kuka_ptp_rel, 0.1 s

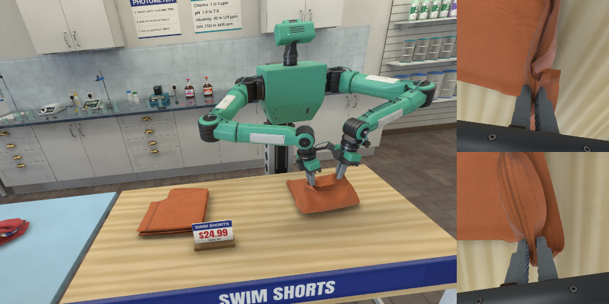R joints 79 35 -89 102 -95 77 -26, 568 -86 172, -1 20 -98, 100 5 0, 11. L joints 87 29 -100 103 88 -68 -13, 554 40 173, 0 -21 -98, 100 6 -2, 7. Torso joints 708. Base. Camera 1354 -479 741, -90 8 -44, 12 99 -8

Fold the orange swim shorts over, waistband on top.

R: GRIP(5.4)
L: GRIP(4.9)
SET_base({forward -18.8, left -1.1, turn_left 0.00})
